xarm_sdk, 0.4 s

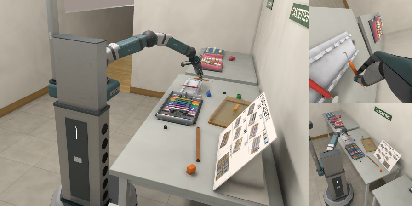R 683 -487 69, -10 -47 -88, 100 -3 -9, 0, tips 15 36 124, 16 56 126, 6 45 63. Base. Camera -1143 -729 656, 87 28 -41, 34 -94 7
arm.set_servo_cartesian([683.1, -486.7, 69.3, -174.1, 28.0, 90.8])
arm.set_gripper_position(0)
arm.move_thumb(15.0, 36.0, 124.4)
arm.move_index(16.0, 55.9, 125.8)
arm.move_middle(6.2, 44.7, 62.6)
base.move(0.0, 0.0, 0.0)

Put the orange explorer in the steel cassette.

arm.set_servo_cartesian([682.9, -486.7, 69.5, -174.1, 28.0, 90.8])
arm.move_thumb(16.0, 45.1, 121.8)
arm.move_index(17.2, 46.7, 122.7)
arm.move_middle(6.2, 44.7, 62.3)
base.move(-50.0, -0.2, 0.6)
